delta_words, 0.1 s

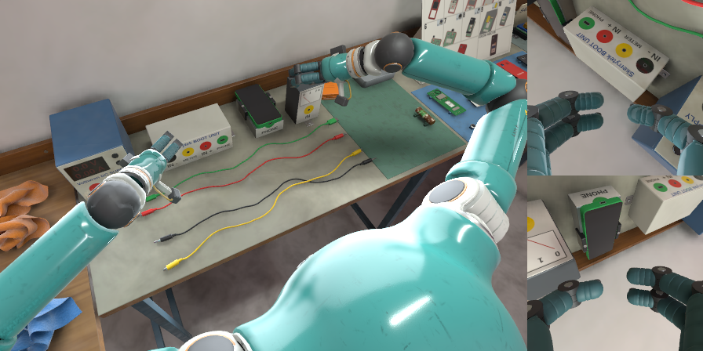R 85 492 635, -72 58 38, -68 -50 -54, 22, tips 0 -20 129, 12 19 130, -12 19 130. L -220 526 436, 1 51 86, -71 61 -35, 22, tips 0 20 129, 12 -19 130, -12 -19 130. Base. Camera 1531, 0 82 58, 100 0 0

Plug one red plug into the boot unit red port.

R right 17 down 18 near 17 tipnear 16 cw 10 tipright 5 open 1t500500500i500500500m500500500 L left 12 down 13 near 20 tipnear 14 ccw 11 tipright 11 close 1t500500500i500500500m500500500 B500500500
